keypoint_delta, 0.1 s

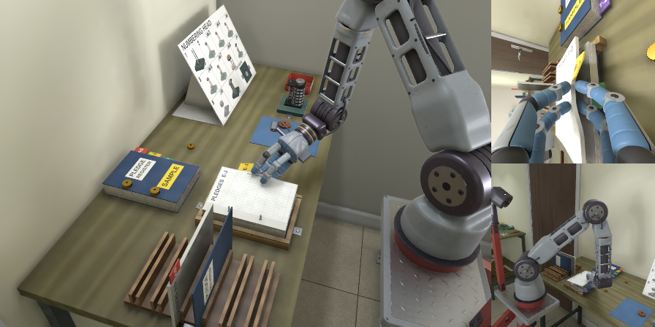R 73 668 742, -71 47 -52, 17 84 52, 5, tips 18 -11 145, 18 11 147, -18 10 146, -18 -11 146. Base. Camera 747, 3 65 76, 100 -5 0

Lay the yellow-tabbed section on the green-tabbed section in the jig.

R504496515500496497501504502t500496500i500502499m500503499r500499499 B500500500
